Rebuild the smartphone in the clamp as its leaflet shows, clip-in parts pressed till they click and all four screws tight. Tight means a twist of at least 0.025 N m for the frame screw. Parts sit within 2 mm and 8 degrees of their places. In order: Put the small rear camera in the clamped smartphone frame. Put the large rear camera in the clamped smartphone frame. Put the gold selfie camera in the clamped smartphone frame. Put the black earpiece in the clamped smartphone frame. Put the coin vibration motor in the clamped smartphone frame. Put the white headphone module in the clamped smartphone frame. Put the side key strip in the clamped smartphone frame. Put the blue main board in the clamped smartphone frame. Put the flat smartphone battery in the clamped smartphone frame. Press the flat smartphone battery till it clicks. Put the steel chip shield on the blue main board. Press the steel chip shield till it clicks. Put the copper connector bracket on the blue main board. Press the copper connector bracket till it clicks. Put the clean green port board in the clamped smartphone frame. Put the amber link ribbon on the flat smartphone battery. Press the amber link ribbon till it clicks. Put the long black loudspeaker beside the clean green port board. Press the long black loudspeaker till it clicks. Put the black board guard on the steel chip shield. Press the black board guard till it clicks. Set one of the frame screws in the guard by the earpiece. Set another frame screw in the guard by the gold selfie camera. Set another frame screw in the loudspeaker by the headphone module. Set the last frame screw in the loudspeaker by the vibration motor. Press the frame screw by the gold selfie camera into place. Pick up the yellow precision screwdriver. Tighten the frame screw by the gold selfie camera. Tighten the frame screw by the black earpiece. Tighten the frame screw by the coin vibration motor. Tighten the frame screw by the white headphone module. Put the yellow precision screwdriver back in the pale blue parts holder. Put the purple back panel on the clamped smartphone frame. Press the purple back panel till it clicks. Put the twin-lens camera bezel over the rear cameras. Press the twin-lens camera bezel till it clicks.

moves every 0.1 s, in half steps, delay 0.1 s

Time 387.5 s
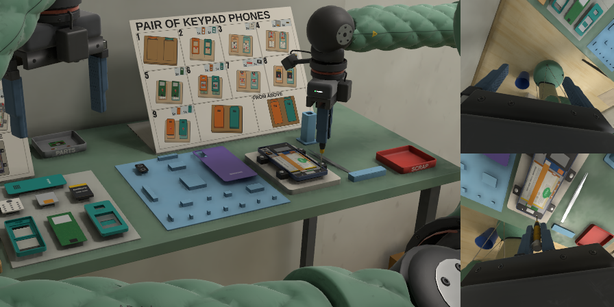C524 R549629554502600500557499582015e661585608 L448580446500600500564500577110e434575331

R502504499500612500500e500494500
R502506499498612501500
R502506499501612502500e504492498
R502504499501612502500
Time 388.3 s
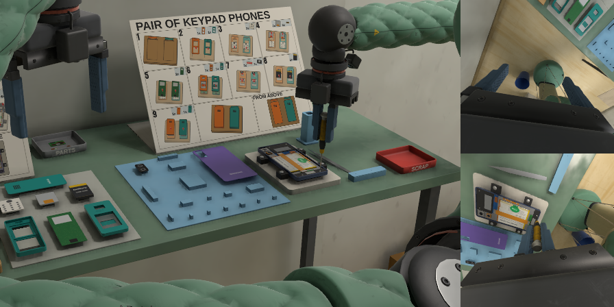C524 R548629554499600498568499427015e663581607 L448580446500600500564500577110e434575331

R502506499501612502500
R502504499500610500500e496494500
R502504499500612500500
R502504499500610500500e495488498
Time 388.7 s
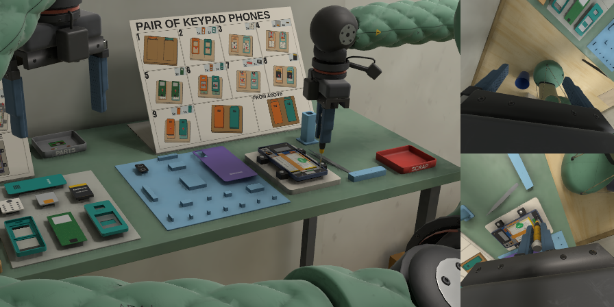C524 R548629554499600499502499400015e664579606 L448580446500600500564500577110e434575331

R502504499500612500500
R502504499500612500500e495486498
R502504499500612500500
R502504499500610500500e493488499
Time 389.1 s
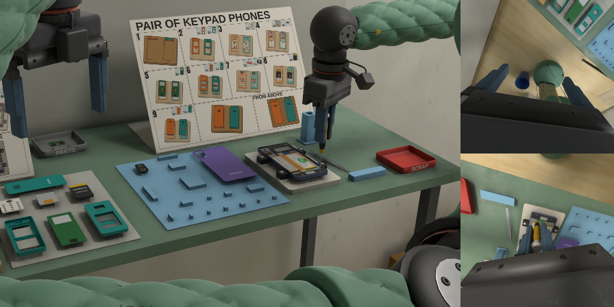C524 R548629554499600501427500432015e664576606 L448580446500600500564500577110e434575331

R502504499500610500500
R502504499501612502500e493486499
R502504499501612502500
R503504501500612500500e495484498
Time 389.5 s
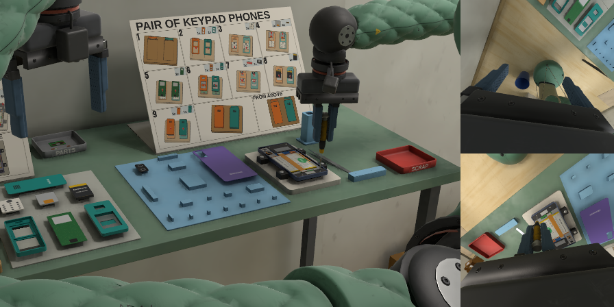C524 R548629554500600502402499518015e663572605 L449580446500600500564500577110e434575331

R503504501500610500500
R504504498500580500500
R504504498501534502500
hold
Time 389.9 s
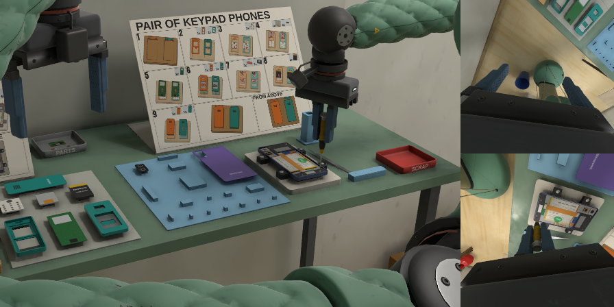C524 R548629554500600502420499560015e663570604 L448580446500600500564500577110e434575331

hold
R502498499
R502494499498492501500
R502494499498454501500e496504502
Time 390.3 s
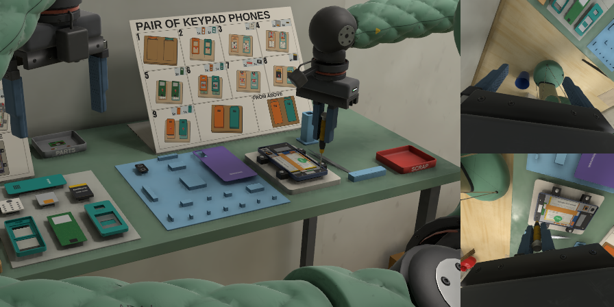C524 R548629554500600501416499555015e664571604 L448580446500600500564500577110e434575331

R502494499500412500500
R502496499500394500500e491510504
R502498499500390500500
R502498499500392500500
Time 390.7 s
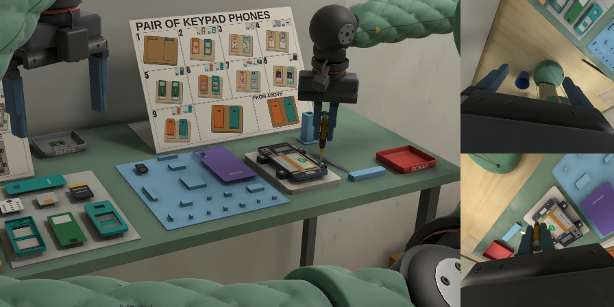C524 R548629554499600501401499488015e664573605 L448580446500600500564500577110e434575331

R502498499500392500500e492514506
R502498499500390500500
R504498498500388500500e491514504
R504500498500390500500
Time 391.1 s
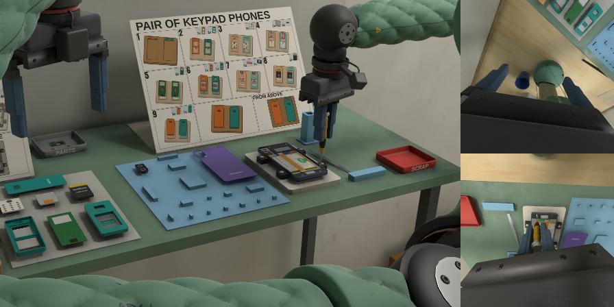C524 R548629554499600500452499412015e664576606 L448580446500600500564500577110e434575331

R501498497500390500500e489512505
R501498497500392500500
R502496499500388500500e491510504
R502498499500392500500
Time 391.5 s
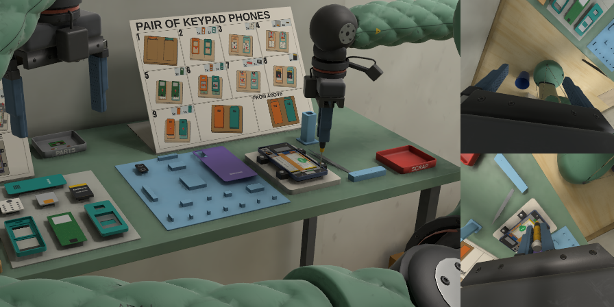C524 R548629554499600499522500402015e663579606 L448580446500600500564500577110e434575331

R502498499500390500500e489512505
R504498498500392500500
R504498498500388500500e491510504
R502498499499390498500
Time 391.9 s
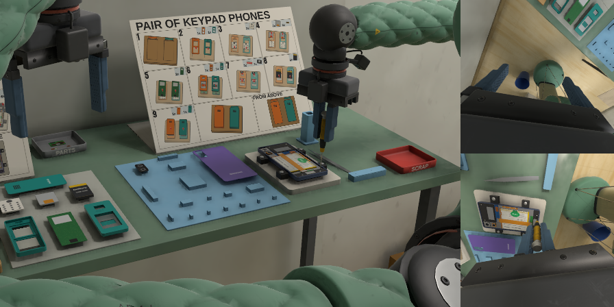C524 R549629554500600499587500451015e663581607 L448580446500600500564500577110e434575331

R502498499499390498500
R502498499500392500500e488508503
R502498499500388500500
R502496499500388500500
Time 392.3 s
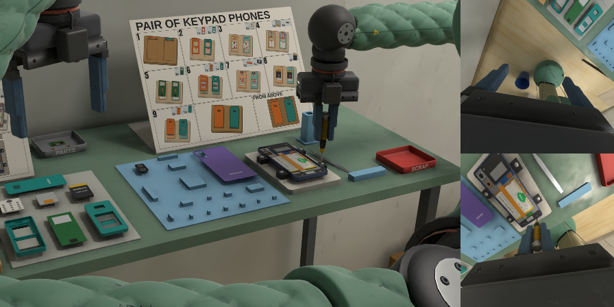C524 R549629554501600500591499541015e661584608 L448580446500600500564500577110e434575331

R502498499500390500500e489514505
R502498499500388500500
R502498499500390500500e490506502
R502498499500390500500
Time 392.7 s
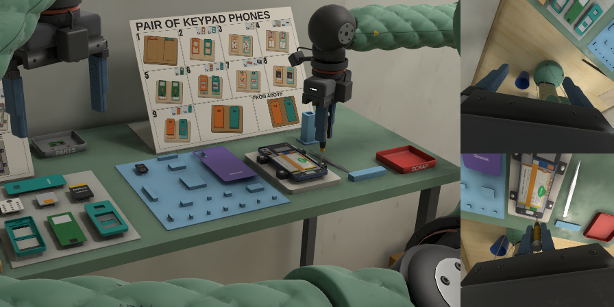C524 R549629554501600500539499592015e661586609 L448580446500600500564500577110e434575331

R502496499500392500500
R502498499500392500500e490508502
R500498500500424500500
R501498497500468500500
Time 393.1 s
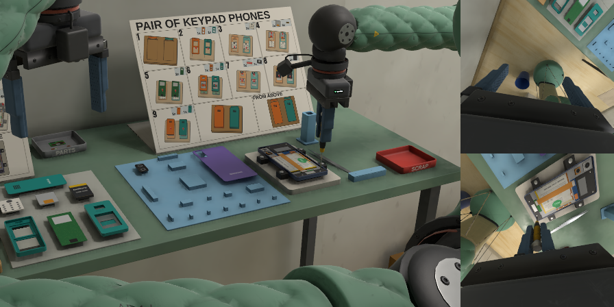C524 R548629554500600501465499594015e660588609 L449580446500600500564500577110e434575331

hold
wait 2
R502500499
hold
R502500499
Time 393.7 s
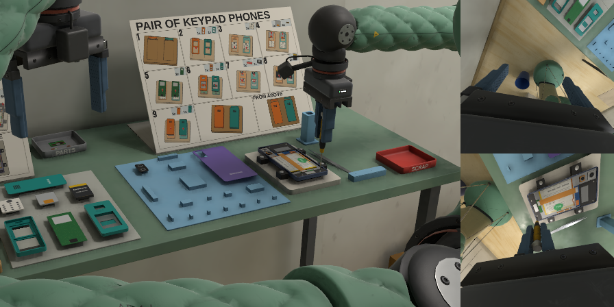C524 R548629554501600501465500594015e660588609 L448580446500600500564500577110e434575331

R502500499
hold
hold
hold
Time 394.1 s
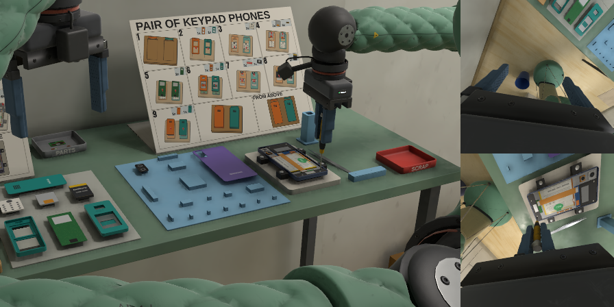C524 R548629554500600501465500594015e660588609 L448580446500600500564500577110e434575331

R502502499
R502504499500508500500
R502504499500546500500
R502504499500588500500e494498501
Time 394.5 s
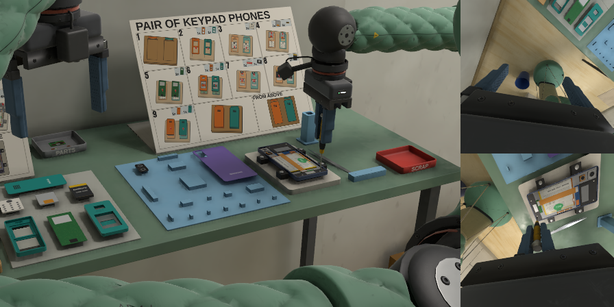C524 R548629554500600501471499596015e660588609 L449580446500600500564500577110e434575331

R502504499500608500500
R502504499500610500500e497490499
R502504499501610502500
R502504499501612502500
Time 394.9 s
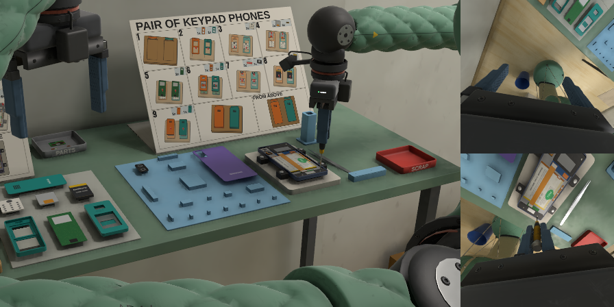C524 R548629554501600500547499588015e661586608 L448580446500600500564500577110e434575331

R502504499500614500500e503492501
R503504501498610501500
R502504499501610502500
R502504499501610502500e499492498
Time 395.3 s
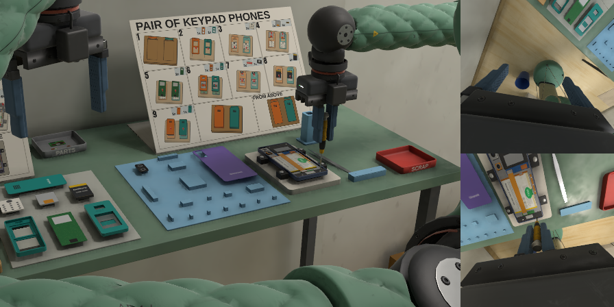C524 R548629554500600499597500522015e662584608 L448580446500600500564500577110e434575331

R502504499500610500500
R502504499500612500500e497492499
R502504499500612500500
R502504499501612502500e499490498
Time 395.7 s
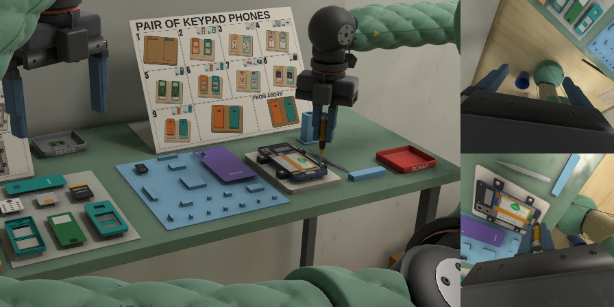C524 R548629554500600499582500443015e662582607 L448580446500600500564500577110e434575331

R502504499501612502500
R502504499500610500500e497490499
R503504501500612500500
R502504499500612500500e497490499
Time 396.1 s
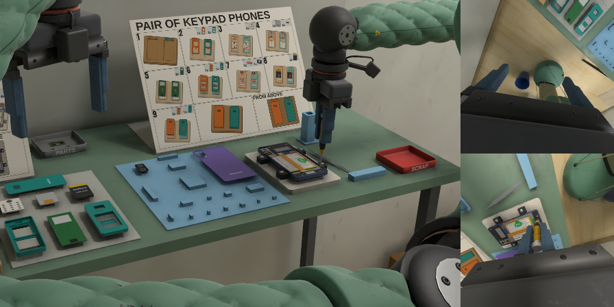C524 R548629554499600500512500401015e663579607 L448580446500600500564500577110e434575331

R502504499500612500500
R502504499500610500500e496490500
R502504499501610502500
R502504499501612502500e495488498
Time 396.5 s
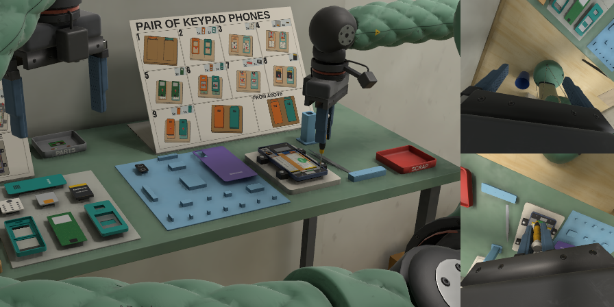C524 R548629554499600500435500424015e663577606 L448580446500600500564500577110e434575331

R502504499500612500500
R502504499500612500500e493488499
R502504499500612500500
R502504499500610500500e496490500
